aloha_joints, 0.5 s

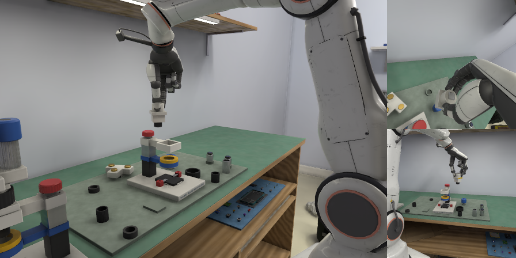R joints -10 11 83 -48 70 34, 698 36 248, 2 1 -100, 83 -56 1, 31, tips 21 41 176, 34 93 178, 9 93 178, -14 61 80, -31 59 72. Torso joints 328. Base. Camera -117 462 359, 80 -56 -21, -57 -82 1
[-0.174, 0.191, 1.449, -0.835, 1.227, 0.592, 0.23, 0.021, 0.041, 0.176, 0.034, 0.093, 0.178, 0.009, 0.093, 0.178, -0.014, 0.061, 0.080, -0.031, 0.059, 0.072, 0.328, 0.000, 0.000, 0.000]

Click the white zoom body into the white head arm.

[-0.281, 0.167, 1.475, -1.072, 1.547, 0.902, 0.12, 0.023, 0.073, 0.165, 0.031, 0.077, 0.173, 0.008, 0.076, 0.171, -0.014, 0.061, 0.079, -0.031, 0.059, 0.072, 0.328, 0.000, 0.000, 0.000]
